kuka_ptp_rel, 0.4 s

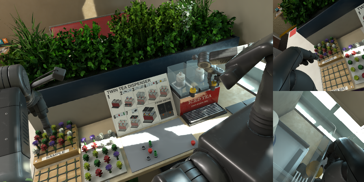R joints 112 53 -124 92 74 -98 132, 472 -439 1016, 0 -2 -100, -11 -99 2, 21, tips 17 21 124, 14 71 125, 7 45 69, -10 41 62, -22 41 56. L joints 10 114 21 94 111 -80 12, 377 464 1313, 0 0 -100, -100 0 0, 96, tips 15 12 123, 21 -106 124, 4 -106 125, -13 -107 122, -28 -104 102. Torso joints 345. Base. Camera -143 393 1670, 74 -36 -56, -51 -85 -13

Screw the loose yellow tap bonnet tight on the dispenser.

R: PTP_REL {A1 0.02, A2 0.02, A3 0.00, A4 0.05, A5 0.00, A6 -0.01, A7 0.02}
R: GRIP(12.3)
R: SET_thumb({thumb_x -20.8, thumb_y 9.5, thumb_z 0.1})
R: SET_index({index_x 20.0, index_y -8.3, index_z 0.2})
L: PTP_REL {A1 0.06, A2 -0.03, A3 -0.01, A4 0.02, A5 -0.02, A6 -0.03, A7 0.01}
